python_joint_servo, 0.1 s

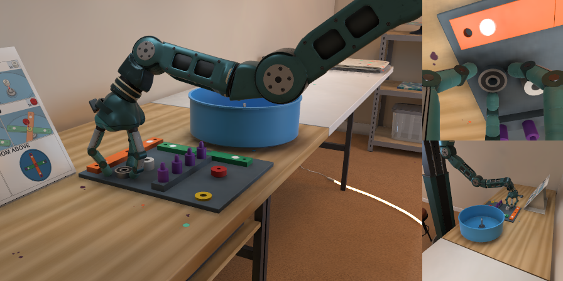R joints -10 44 59 24 -71 141, 644 140 26, 0 -1 -100, -68 -74 1, 48, tips 0 -33 152, 28 16 152, -28 16 152. Torso joints 624. Base. Camera 50 788 370, 48 -82 -31, -86 -51 1
arm.servo_j([-0.173, 0.761, 1.025, 0.419, -1.236, 2.457])
arm.gripper.move(0.048)
arm.move_thumb(0.000, -0.033, 0.152)
arm.move_index(0.028, 0.016, 0.152)
arm.move_middle(-0.028, 0.016, 0.152)
torso.move(0.624)
base.move(0.000, 0.000, 0.000)

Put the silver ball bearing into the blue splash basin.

arm.servo_j([-0.173, 0.760, 1.023, 0.420, -1.230, 2.454])
arm.gripper.move(0.051)
arm.move_thumb(0.000, -0.034, 0.152)
arm.move_index(0.029, 0.018, 0.152)
arm.move_middle(-0.029, 0.017, 0.153)
